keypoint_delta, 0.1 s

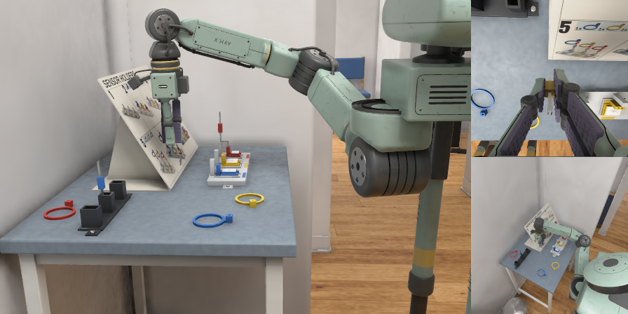R -153 237 1067, 2 100 2, 6 -2 100, 11. Base. Camera 369, -1 26 97, 100 2 0

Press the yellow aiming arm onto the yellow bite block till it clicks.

R530497549502500509501500488
